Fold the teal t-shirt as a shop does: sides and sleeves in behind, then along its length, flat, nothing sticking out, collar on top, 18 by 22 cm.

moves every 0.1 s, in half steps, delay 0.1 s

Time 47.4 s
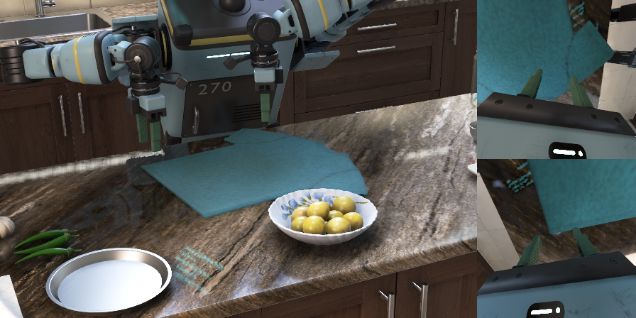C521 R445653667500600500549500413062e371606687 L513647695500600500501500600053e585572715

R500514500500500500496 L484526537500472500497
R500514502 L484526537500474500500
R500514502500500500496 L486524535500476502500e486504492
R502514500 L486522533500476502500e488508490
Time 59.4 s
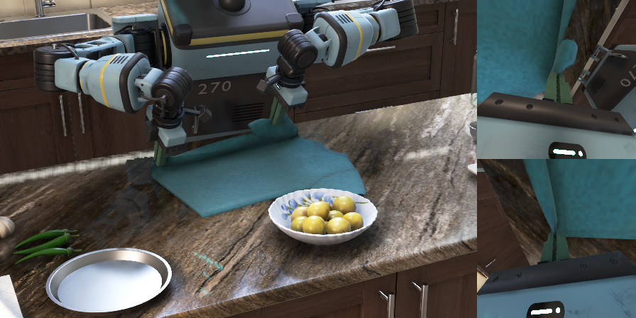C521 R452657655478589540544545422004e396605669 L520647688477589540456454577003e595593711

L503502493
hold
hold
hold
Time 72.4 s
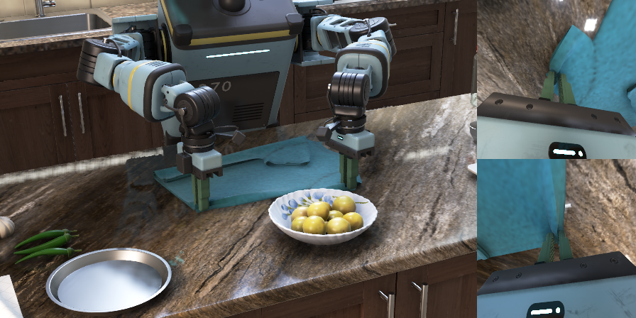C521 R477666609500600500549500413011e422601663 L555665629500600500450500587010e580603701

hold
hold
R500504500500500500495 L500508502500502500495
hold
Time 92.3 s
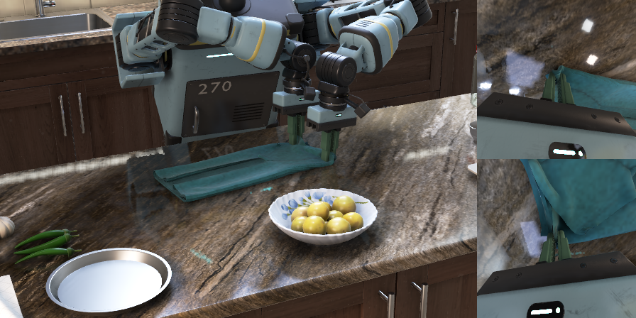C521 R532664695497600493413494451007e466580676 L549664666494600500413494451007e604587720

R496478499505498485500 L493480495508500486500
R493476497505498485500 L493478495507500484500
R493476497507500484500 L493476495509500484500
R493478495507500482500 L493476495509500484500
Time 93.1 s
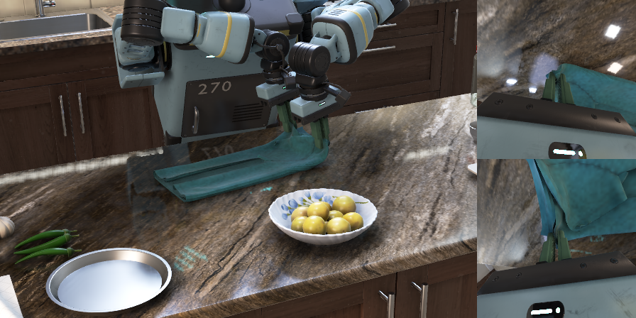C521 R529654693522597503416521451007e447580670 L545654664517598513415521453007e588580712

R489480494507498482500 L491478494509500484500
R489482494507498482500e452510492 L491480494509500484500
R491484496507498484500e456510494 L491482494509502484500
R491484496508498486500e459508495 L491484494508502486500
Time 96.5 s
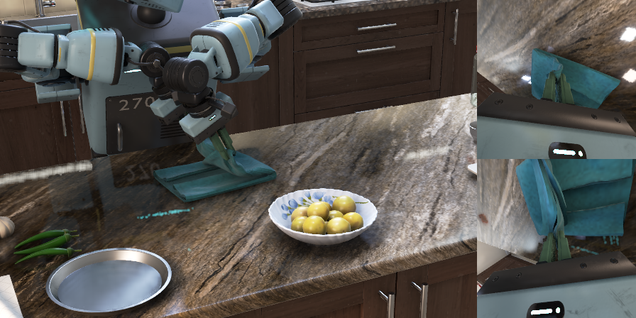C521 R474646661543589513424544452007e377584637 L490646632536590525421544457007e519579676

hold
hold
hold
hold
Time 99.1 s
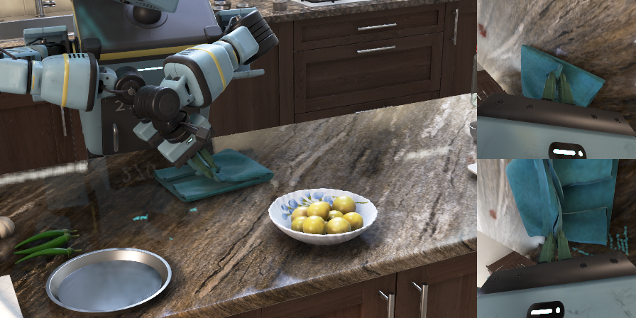C521 R467655658553582520431556454007e364595634 L482655629547583530427556460007e506591669

R496514499 L495516497501500496500
R496510499502500498500 L497510496
L498504498
hold
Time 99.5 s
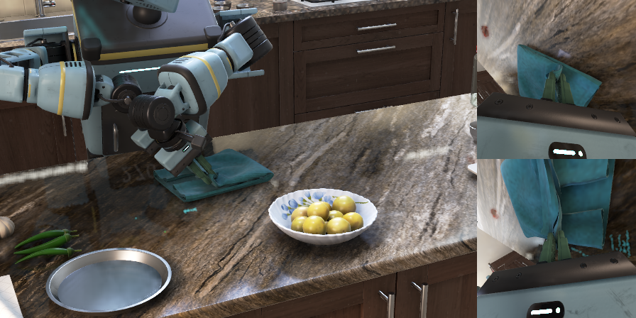C521 R467658658555581521432558455007e362599634 L481658628549581531429558461007e502594668

hold
L500500500502500500500
hold
R498500500
R496500501500500500509 L502500500500500500509
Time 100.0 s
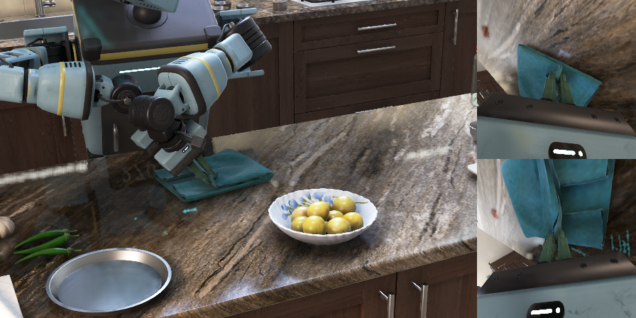C521 R467658658555581521432558455007e362599634 L481658628549581532429559462007e502594668

R498498502 L504498501
R502496502500500500508 L507496503500500500514
R507494503 L507494505
R509494503500500500509 L507494505500500500508
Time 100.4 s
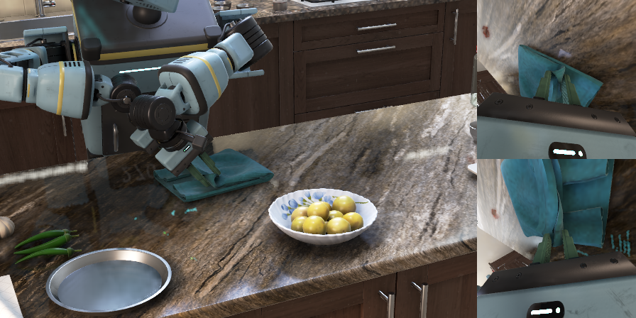C521 R466657658555581521432558455024e361599634 L482657628549581532429559462025e503594668

R509494504 L507494503
R507494505500500500509 L507494503500500500509
R507494503 L507494505
R507494503 L507494505
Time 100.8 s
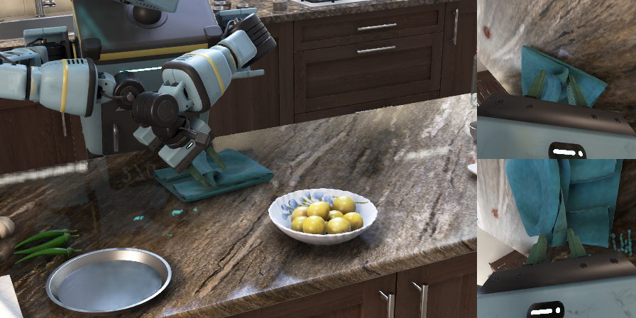C521 R468656659555581521432558455042e363598634 L483656629550581532429559462042e505592668

R505496503
hold
hold
hold
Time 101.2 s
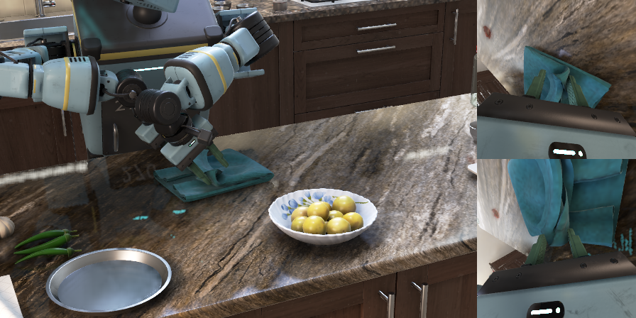C521 R469655660555581521432558455042e364598633 L484655630549581532429559462042e506591669

hold
hold
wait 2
R502502500494502509503e521472502 L500502500494500511503
R504504499489504520500 L500506500487500521504
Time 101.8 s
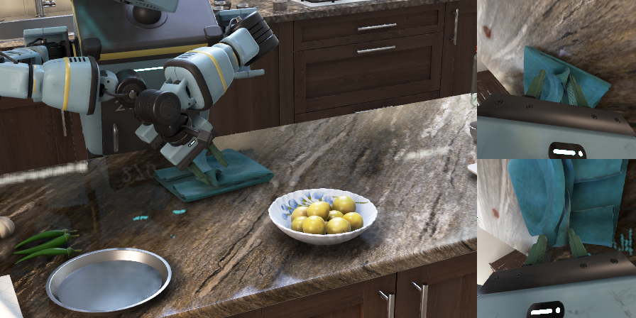C521 R469655660554581521432557455042e364598633 L484655630549582531428558462043e506591669

R506504501486502525500 L502504502486498525500
R502504500486502525500 L500504502486498525500e551484513
R500504498486504525500 L498506500486498525500
R500506498486504525500 L498506500486500525500
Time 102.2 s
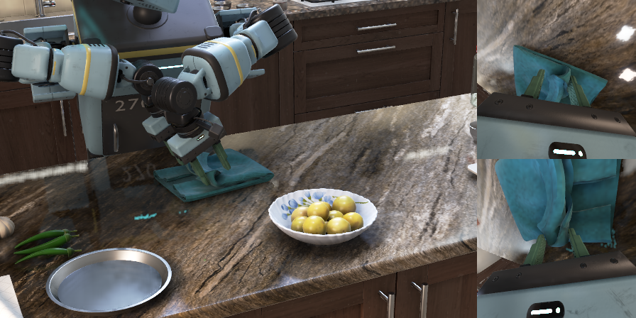C521 R470656660539591511422539451045e374589634 L484656630533592522420539456046e516588671

R500504498485504527500 L498506498485500527500
R497504496485504529500 L496506499485498529500
R495504495487502527500e554468519 L496504499487498527500
R493504493490502524500 L493504497488498523500
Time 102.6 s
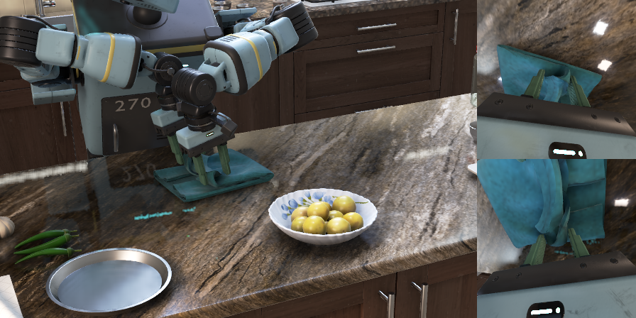C521 R469658659520598500415517450045e386582637 L483658630513598512414517452046e529587675

R491504494493502519500 L489504496489500518500
R486504490495502515500 L484504493492500514500
R482504489496502511500 L482504489494500511500
R479502485497500509500 L477504488495500507500
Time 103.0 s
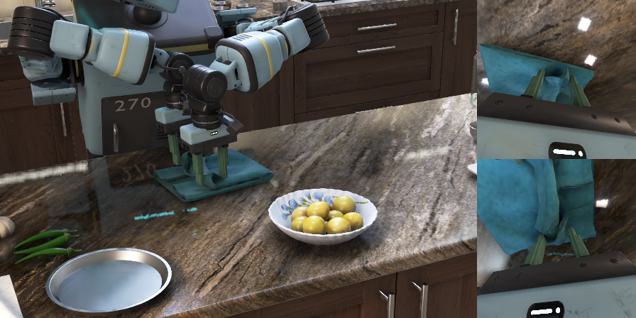C521 R467658657506600494413503451045e393578640 L481658628501600504413503451046e536589678

R477502486 L477502486
R475502486 L475502486
R475502486 L475502486
R475502486 L475500486
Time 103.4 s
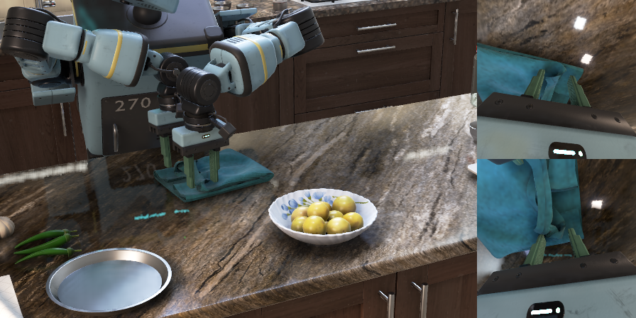C521 R462659654503600494413500451045e390578639 L475659625498600503413500451046e533590676

R473502485 L475500486
R473500485e471496499 L473502485
R473500487e474494501 L473502485
R473500487 L475500484
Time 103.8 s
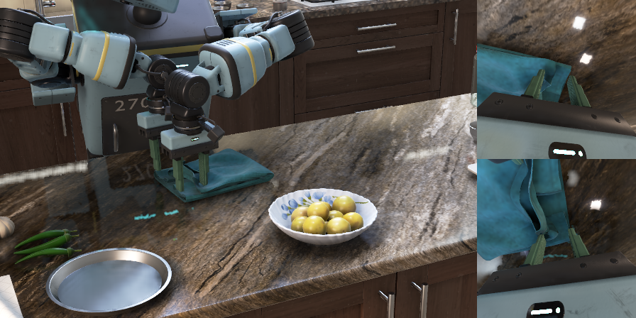C521 R456659651503600494413500450045e384578639 L470659622498600503413500451046e527591673

R473502487 L475500486
R475502486 L477500486
R477500486 L477500488
R477498488500500500503 L480500489
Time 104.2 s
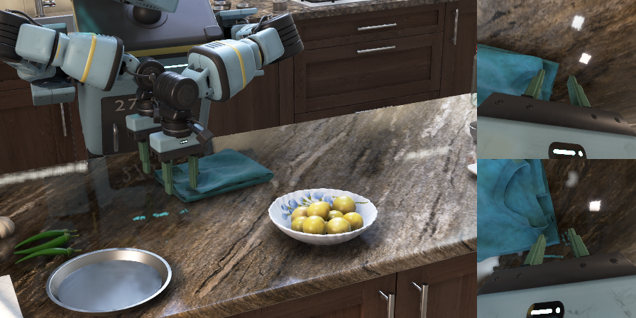C521 R451659648504600494413500451045e378578638 L465659619498600503413500451046e521593671

R478494490 L482496491
R480488491500502500503 L484488489500500502505
R481478493 L486478488
R481470495500500502505 L488470488500500500508
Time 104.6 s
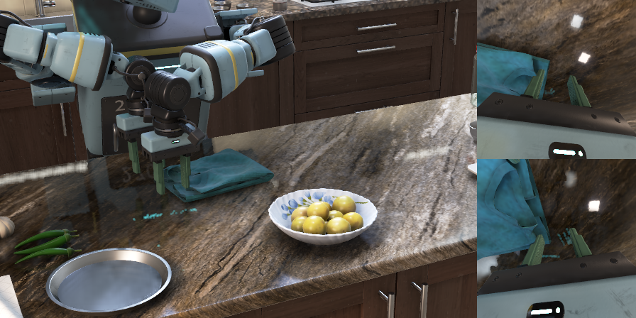C521 R446657646504600494413500451050e372579638 L461657617498600504413500451051e516593670

R482462499 L488462490
R482456499500500500505 L490456490500500500505
R482454501e469502506 L490452490
R484456501e471512499 L492454489e477476506
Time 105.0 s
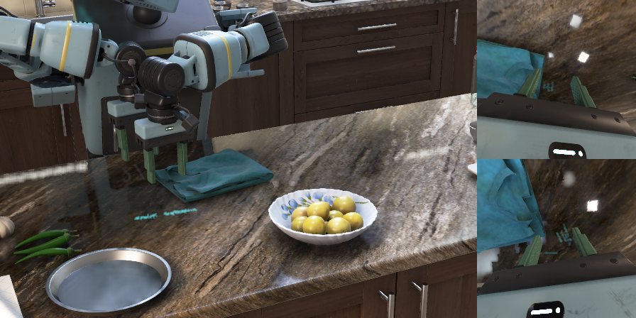C521 R442649645503600494413500451060e366576641 L458649615498600504413500451060e512591670

R490472500e484510499 L495472493e487482504
R496490501 L500490498
hold
hold
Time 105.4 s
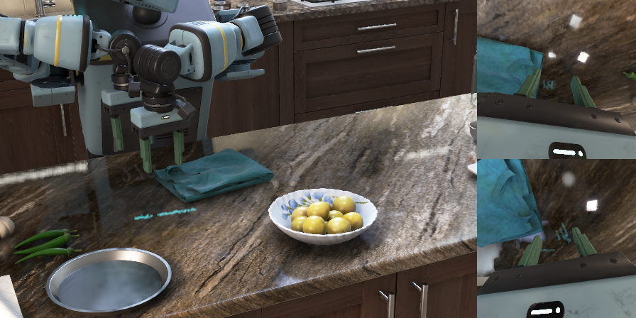C521 R440644645503600494413500451060e362577641 L457644613498600504413500451060e509587670

R502500500500500500497 L526490511498502498508
R502500498500500500493 L553478523498504498515
R504500499 L568472530498506498500
R506500499500500500496 L565476531498506500506
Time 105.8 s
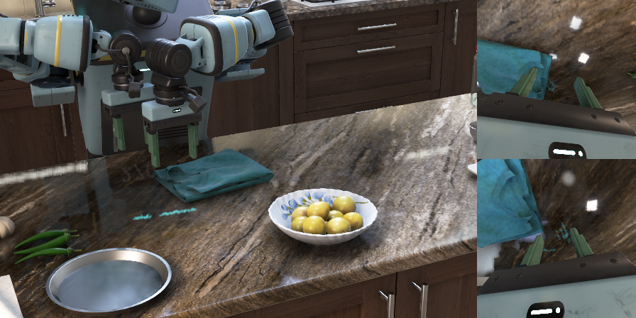C521 R440644645503600494413500451053e362577641 L465641617499600502412500452075e515585672

R506500499 L563476531498506500500
R506502499500500500496 L563476533500508498505
R508502499 L563476533500508498500
R508500499500500500494 L563478533500508500505
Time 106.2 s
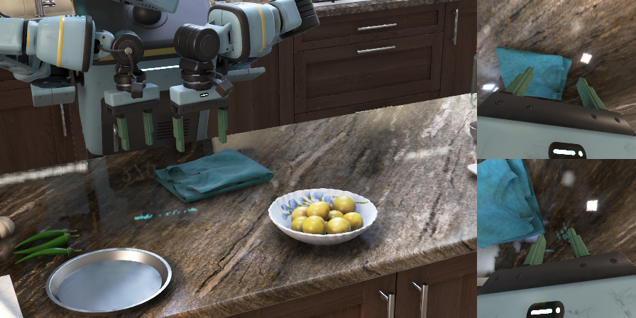C521 R441644645503600494413500451045e363578640 L479635624500600500410500457085e530580679

R512502498 L561482536500508500500
R515504495500500500493 L561482536500510500503
R523508494 L564484539500510500500
R529510491500500502492 L567484545502510500504e556490551
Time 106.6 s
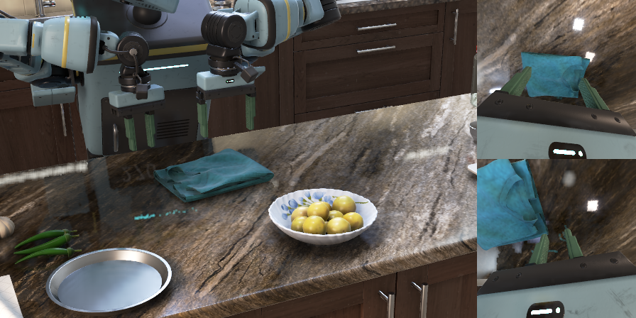C521 R444645644503600494413500451032e366578640 L492631631499600499407499464093e544579687

R533512490 L569484555502512500500e559494558
R537514489502500500493 L570484561500514500503e562500564
R537516489502500500500 L571484566500516500500
R537516489502500502496 L570484571502516500503
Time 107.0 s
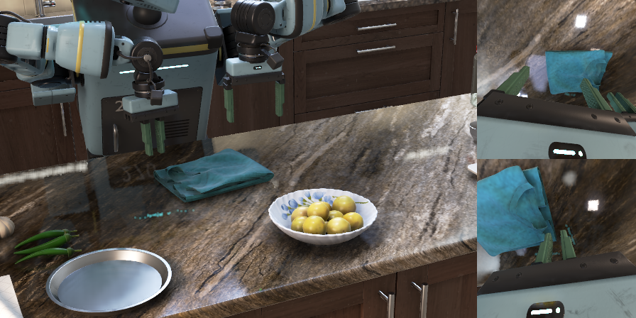C521 R452647642503600495413500451017e374579638 L508628644499600499404499473100e557578700

R535518492 L570486575502516500500
R531518492 L568486573502518500503
R525518493502500500500 L564486572502516500500
R519520494502500502500 L559488571502516500500
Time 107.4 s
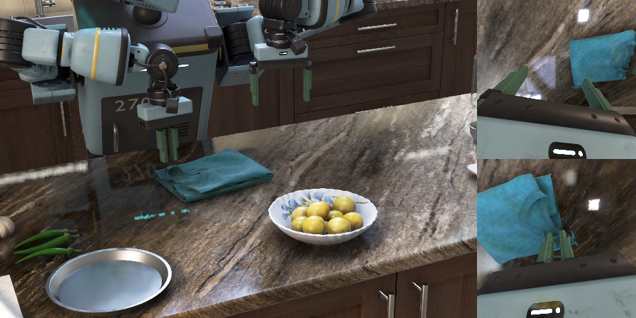C521 R459651640502600496413500451013e382582637 L523625660500600500401500486106e570581717

R518524497502500502500e524506500 L554490565500514500500
R516526499502500502500e522510498 L549490560500514500503
R514524499502500502500e518514497 L542492551502512500500e521530549
R512526498502500502500 L534492541502510500500e517534536
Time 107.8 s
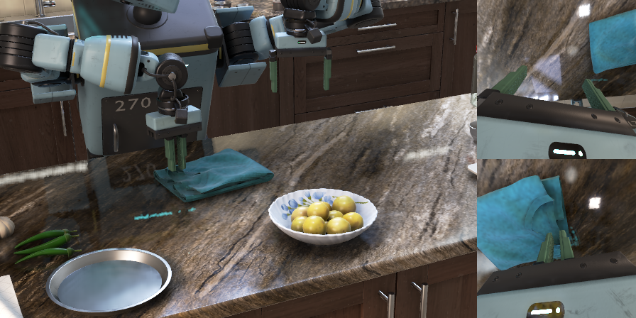C521 R463656640500600499413500451013e387585636 L535622674500600499400500496109e578587733

R506520499 L523496528502506500500
R499512504 L513498518
R492506514 L506498509500502500500
R489504520
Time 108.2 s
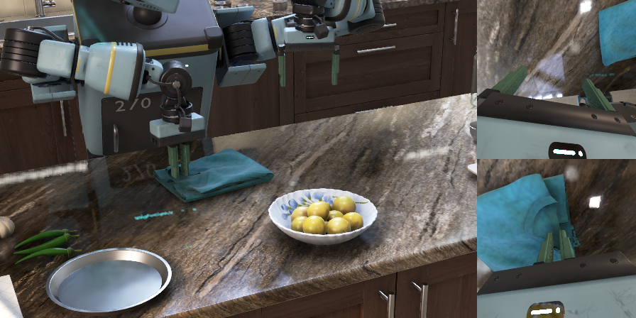C521 R464660640500600499413499451013e389587635 L539622680500600500400500500109e580593739

R489502520
R491502518
R491502516
R491502516
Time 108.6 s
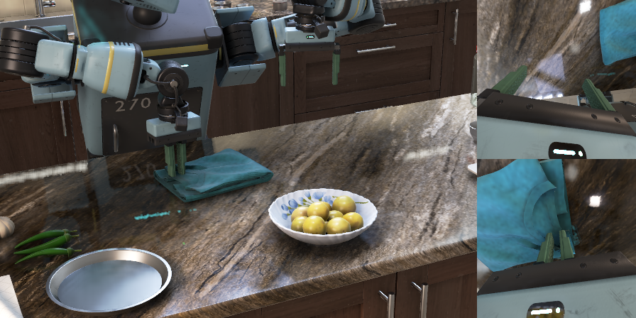C521 R461661645500600499413499451013e387587635 L539622680500600500400500501109e580593740

R493502516
R493500516
R496500509502500500500
hold
